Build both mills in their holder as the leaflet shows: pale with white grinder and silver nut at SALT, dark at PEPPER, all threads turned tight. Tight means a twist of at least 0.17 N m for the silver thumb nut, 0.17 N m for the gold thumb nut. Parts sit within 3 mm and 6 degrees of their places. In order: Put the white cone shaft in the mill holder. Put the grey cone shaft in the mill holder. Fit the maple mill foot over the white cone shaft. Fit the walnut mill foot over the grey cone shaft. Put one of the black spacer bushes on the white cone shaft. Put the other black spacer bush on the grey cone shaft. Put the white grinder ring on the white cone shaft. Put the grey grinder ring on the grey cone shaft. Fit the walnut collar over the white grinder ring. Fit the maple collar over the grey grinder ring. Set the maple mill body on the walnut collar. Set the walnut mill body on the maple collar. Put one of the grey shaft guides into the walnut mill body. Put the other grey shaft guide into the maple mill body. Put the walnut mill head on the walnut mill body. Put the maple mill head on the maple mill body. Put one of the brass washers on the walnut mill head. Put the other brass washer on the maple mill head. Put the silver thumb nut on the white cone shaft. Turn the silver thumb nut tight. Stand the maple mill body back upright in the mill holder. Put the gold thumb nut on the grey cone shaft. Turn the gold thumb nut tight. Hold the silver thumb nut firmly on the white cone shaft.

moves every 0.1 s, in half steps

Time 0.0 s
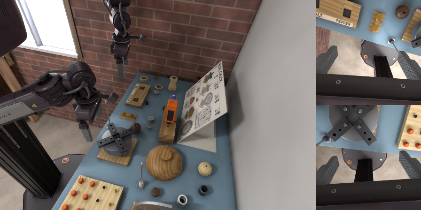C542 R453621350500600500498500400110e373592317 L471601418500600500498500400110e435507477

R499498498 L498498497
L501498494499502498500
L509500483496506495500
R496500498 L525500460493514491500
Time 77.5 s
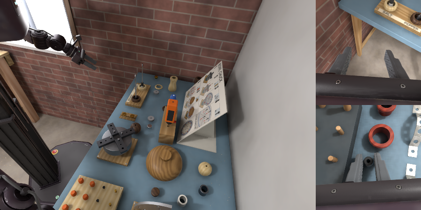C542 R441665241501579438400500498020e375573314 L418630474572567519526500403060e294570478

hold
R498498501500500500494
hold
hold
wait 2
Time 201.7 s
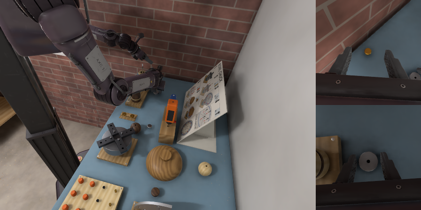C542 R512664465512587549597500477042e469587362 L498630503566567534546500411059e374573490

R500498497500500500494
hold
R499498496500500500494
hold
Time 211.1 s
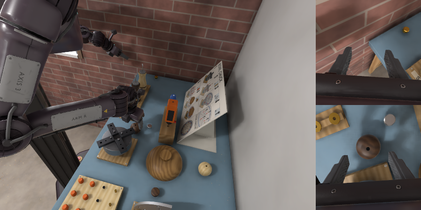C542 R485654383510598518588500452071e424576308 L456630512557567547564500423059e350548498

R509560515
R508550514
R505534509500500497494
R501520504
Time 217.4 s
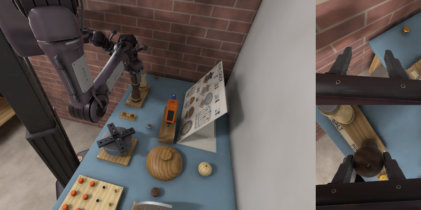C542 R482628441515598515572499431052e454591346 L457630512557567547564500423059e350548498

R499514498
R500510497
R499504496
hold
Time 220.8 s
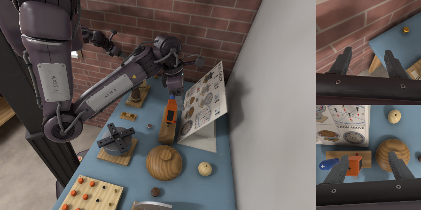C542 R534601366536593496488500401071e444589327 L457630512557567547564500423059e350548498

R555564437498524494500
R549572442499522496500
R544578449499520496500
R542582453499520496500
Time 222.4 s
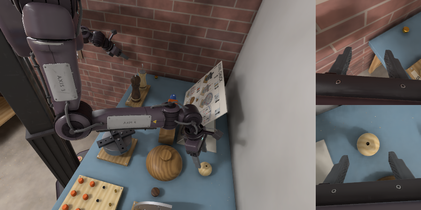C542 R558649339537591480452500412071e450589330 L456630511557567547564500423059e350547498

R517534489e520500502
R525548486
R528554484
R522546486
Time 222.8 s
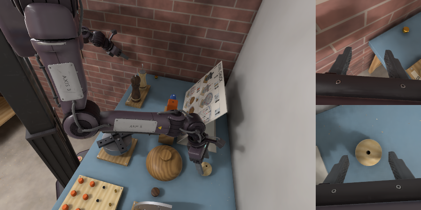C542 R563659336537591480453500412071e456589332 L457630511557567547564500423059e350547498

R514532489500502497494
R507518492
R502510496500500500500
R500504497500500500494
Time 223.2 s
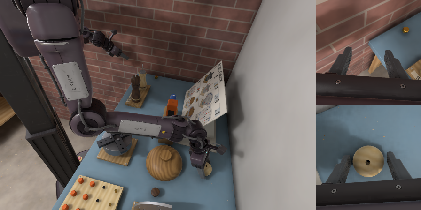C542 R566664334537591480452500412065e459589333 L457630511557567547564500423059e350547498

R500500500500500500494
R499498498500500500494
R499498498500500500494
R499500498500500500494
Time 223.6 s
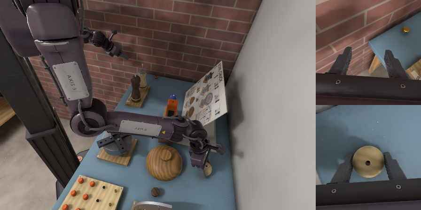C542 R566665334537591479452500412054e459589333 L457630511557567547564500423059e350547498

R499500498500500500494
hold
R499500498500500500494
hold
R499496498
R497480500
R498460501
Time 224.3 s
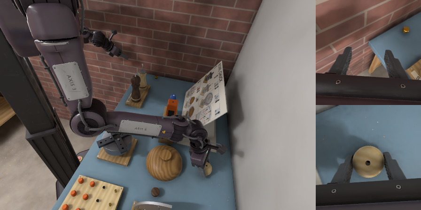C542 R566663334537590479452500412053e459589333 L457630511557567547564500423059e350547498

R495440504500498500500
R492424509500496500500
R491410515500494500500
R488404517500494500500
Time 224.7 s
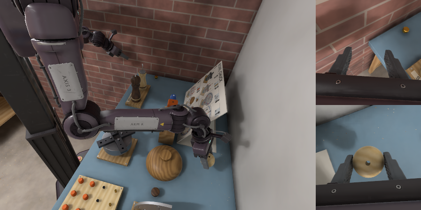C542 R564647337538590481454500411053e455589331 L457630511557567547564500423059e350547498

R488400517500494500500
R489400516500494500500
R491400517500494500500
R489400519501494502500
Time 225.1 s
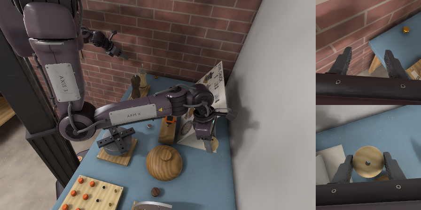C542 R562625341539590483459500409053e454589329 L457630511557567547564500423059e350547498

R484404528501490502500
R476410541500486500500
R468426557500482500500
R461444571500476500500
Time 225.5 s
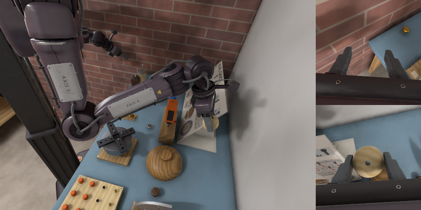C542 R557605350540591487468500405053e455589330 L457630511557567547564500423059e350547498

R455462583500472500500
R452476588500470500500
R450484589500470500500
R449488590500470500500
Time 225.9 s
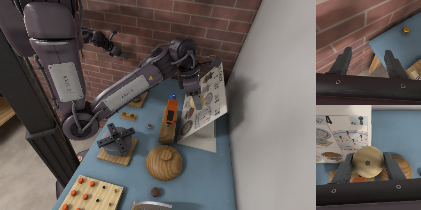C542 R547599370543590496490500400053e454589330 L456630512557567547564500423059e350547498

R449492590501470502500
R449496590501470502500
R449500590500470500500
R449502590502470499500e503502518
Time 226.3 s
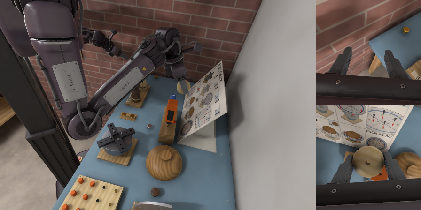C542 R535598390542590505513499401053e455589330 L457630512557567547564500423059e350547498

R449506590503470500500e503504523
R449510590501470502500
R449512588501470502500
R449512588503470500500
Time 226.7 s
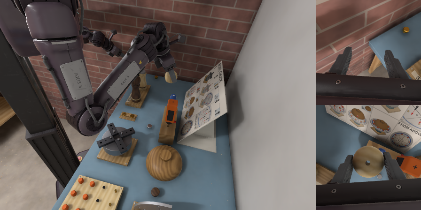C542 R524600411540591515536499407053e458590334 L456630512557567547564500423059e350547498

R447512589500470500500
R447510589500468500500
R447510589503468500500
R447510589503470500500
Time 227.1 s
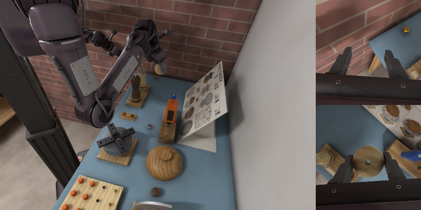C542 R512603431535591524557499418053e461590342 L457630512557567547564500423059e350547498

R446510587500470500500
R448510586500470500500
R447512589501470502500
R446512587501470502500
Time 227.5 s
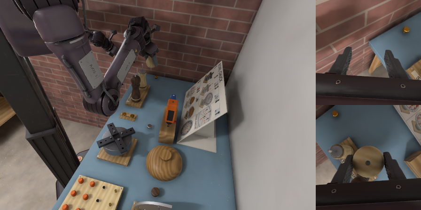C542 R501606452529591531574499433053e463589354 L456630512557567547564500423059e350548498

R447510584503470500500
R450508579503472500500
R461506561500480500500
R475504540500486500500
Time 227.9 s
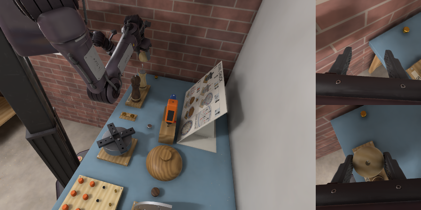C542 R490608470522591536586499449053e463588366 L456630512557567547564500423059e350548497

R488500517
hold
R499498496
R499500496500498500500
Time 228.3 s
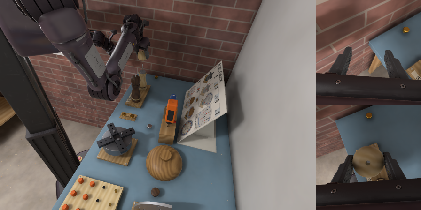C542 R489608472521591537587500452053e462587367 L457630512557567547564500423059e350548497

hold
R499498498
R500500497
R499506496
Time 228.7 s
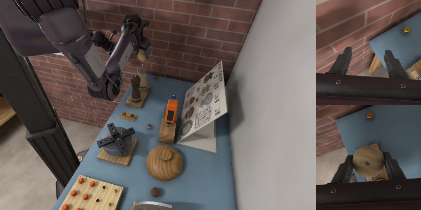C542 R489609472520591537588500452053e462587368 L456630512557567547564500423059e350548497

R501514494
R501520494503500500500
R501524494
R499524496
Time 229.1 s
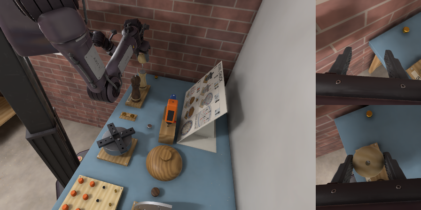C542 R489613472520590538588500452053e462588365 L456630512557567547564500423059e350548497

R499518496
R500512497
R499506498
R498504497
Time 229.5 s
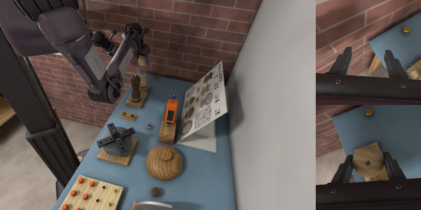C542 R489617472520590538588500452053e463588364 L456630512557567547564500423059e350548497

R499504496
R499504496
R500504497
hold
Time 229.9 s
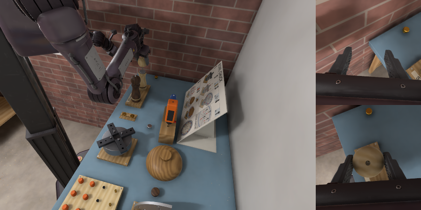C542 R489618472520590538588500452053e463588364 L456630512557567547564500423059e350548498

hold
hold
R498512497
R498528497
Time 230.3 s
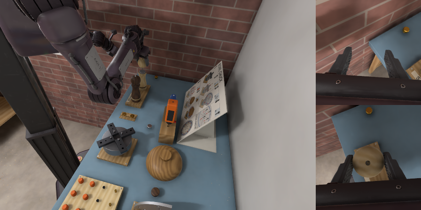C542 R489621472520590538588500453053e463588364 L456630512557567547564500423059e350548498

R499536496
R499536496
R498530497
R498520497
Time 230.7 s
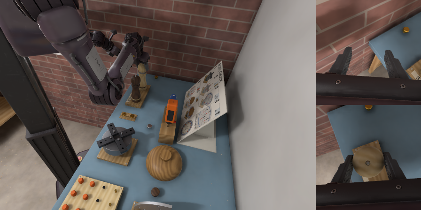C542 R489628472520590538588500452053e465588362 L457630512557567547564500423059e350548498

R500514497
R500510497
hold
R498500497
hold
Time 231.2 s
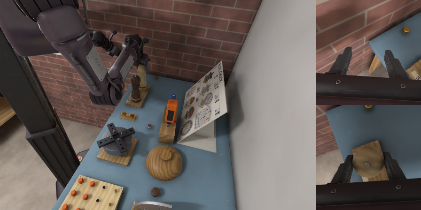C542 R489630472520590538588500452053e465588362 L456630512557567547564500423059e350548498

hold
R500500497500500500518
hold
hold
hold
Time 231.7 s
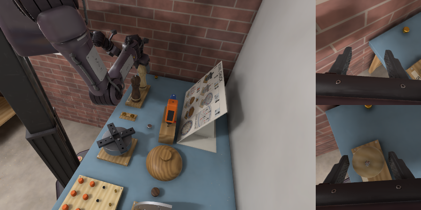C542 R489630472520590538588500452071e465588362 L456630512557567547564500423059e350548497

hold
hold
R496496495 L499498493500502500494
R491486485 L502502476500508503500
R484474469 L502506453496514505500
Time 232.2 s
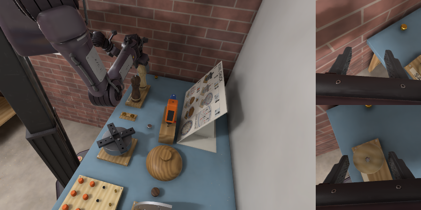C542 R488628470520590538588500452071e464588360 L457631508558568545561500420053e350548498

R479460453502502499500 L504510426495522506500
R481452439502502499494 L506516407495530509494
R503456429506506495500 L508516400495534509500
R531466423512512493500 L507516398495536509493
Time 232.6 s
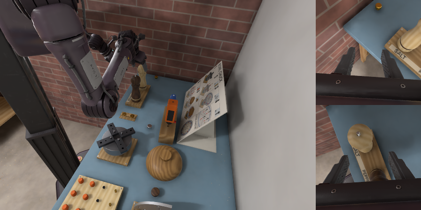C542 R487619456524588540586500449071e463590349 L458635489562574528541500409041e350550496

R553476418514516492500 L507518398496536511500
R563480418515518491494 L508516400496534511500
R566482419516518488495e528472405 L506516399497534512500
R564484420516516488500e532462404 L503516399497534512500
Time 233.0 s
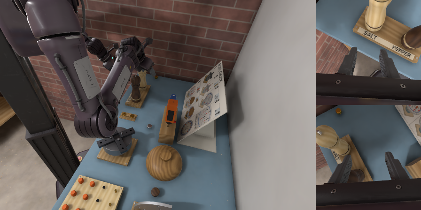C542 R501615438536581546579500438060e467586327 L460639466559580509515500401040e352556493

R566486419516516488500e526456406 L502516402499534511500
R565486417513518487500e519450410 L502516402499534511500
R563486418513518487500 L502516402500534513500
R560486423512516486500 L502516402501536512500
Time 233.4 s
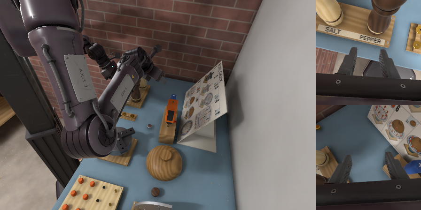C542 R515612420550572549570500428060e471575307 L461643445552585494488500401040e356565488

R547488440509514488500 L502516402501534512500
R532490460507510492500 L501518403501534512500
R515496481 L501516406501534512500
L499516410504532512500
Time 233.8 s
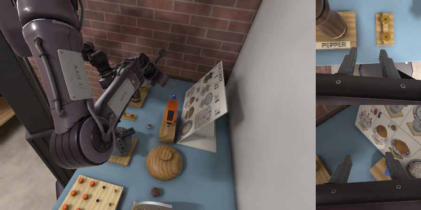C542 R522610413556567549566500425060e472568298 L461647423541590484463500407040e363575480

R499500498 L499512427505526509500
L500508447502520506500
R497498500502500499500 L496504472
L497500492
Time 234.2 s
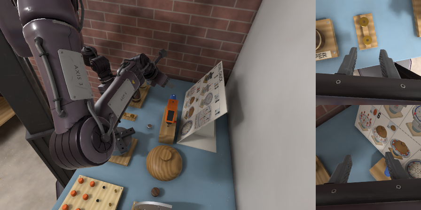C542 R522610413556567549566500424060e472568298 L462649414536591481452500412040e369581475

hold
hold
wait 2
L498500501
R497500502
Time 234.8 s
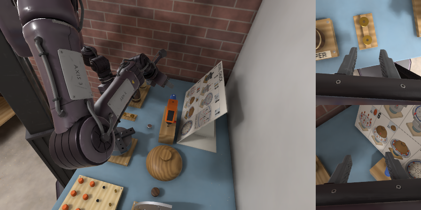C542 R522610413556567549566500424060e472568298 L462649414536591481452500412040e369581475

hold
hold
hold
L506516498
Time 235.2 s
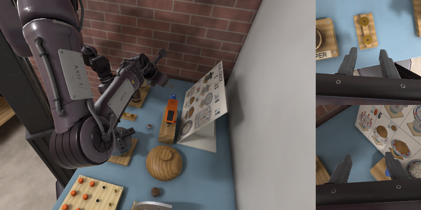C542 R522610413556567549566500425060e472568298 L462649414536591481452500412040e369581475

L515534493
L523546487
L525554486
L520546490
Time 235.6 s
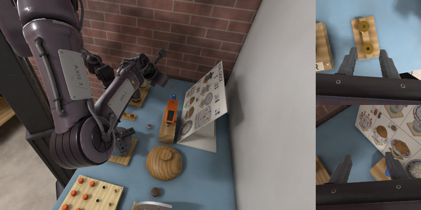C542 R522610413556567549566500424060e472568298 L467660411535591481452500412040e375584471

L514530492500502500494
L506520495
L503512498
R497498500
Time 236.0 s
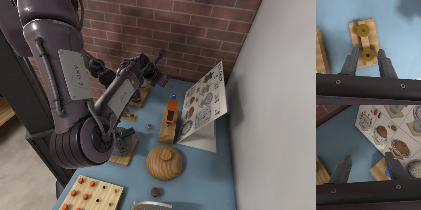C542 R522610413556567549566500424060e472568298 L469664410535591480452500412034e378586468

L498500501500498500494
hold
L497498500500500500494
hold
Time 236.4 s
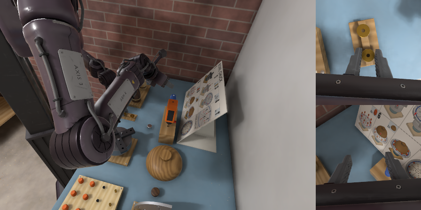C542 R522610413556567549566500424060e472568298 L469664410535592480452500412023e378586468

L498500501500500500494
hold
hold
L498480504
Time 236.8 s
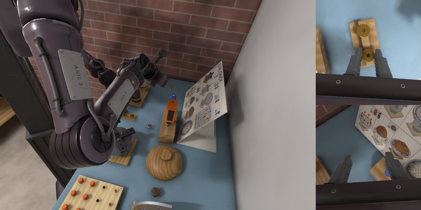C542 R522610413556567549566500424060e472568298 L469664410535592480452500412023e378586468

L501456507502498499500
L505434516500492500500
L510416525500486500500
L513406533500484500500
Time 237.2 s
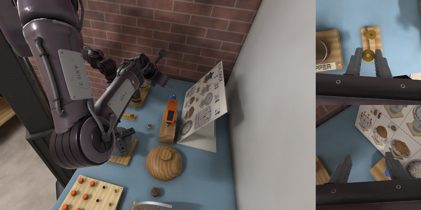C542 R522610413556567549566500425060e472568298 L471648415537591483459500409023e375585470

L515400536500482500500
L514400535500482500500
L514400535500482500500
L518402539500480500500
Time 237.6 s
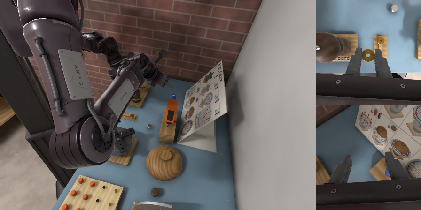C542 R522610413556567549566500425060e472568298 L475625423539591488472499404023e370585463

L520410545502476499500
L524436557500470500500
L529464566500468500500
L525488559500470500500
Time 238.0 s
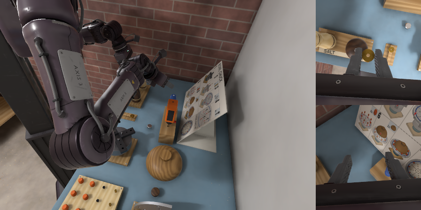C542 R522610413556567549566500424060e472568298 L481613436540591497494500400023e373587453

L518502547502476499500
L508504527
L501500507500496500500
hold
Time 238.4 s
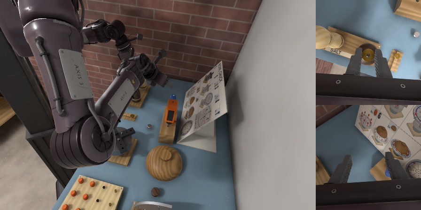C542 R522610413556567549566500424060e472568298 L483614441540591501503500400023e375588455

hold
hold
hold
L498506501
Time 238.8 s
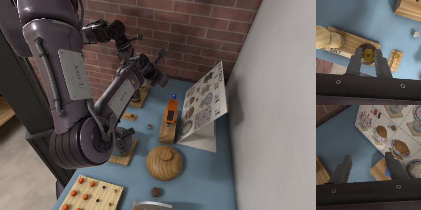C542 R522610413556567549566500424060e472568298 L483614440540591501503500400023e375588456

L496512501
L496514501
L496514501
L497510500
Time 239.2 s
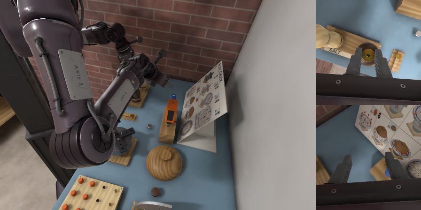C542 R522610413556567549566500424060e472568298 L483618441540592501503500400023e374587457

L497506500
L497504500
L497504500
L497506500
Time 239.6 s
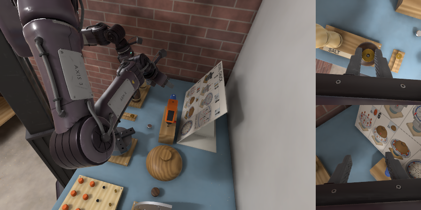C542 R522610413556567549566500424060e472568298 L483619441540591501503500400023e374587458

L498506501
hold
hold
hold
L497506500
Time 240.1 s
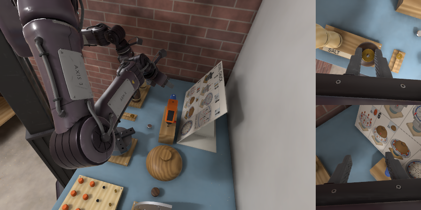C542 R522610413556567549566500424060e472568298 L483619441540592501503500400023e374587458

L497512500
L497508500
L497502500
hold
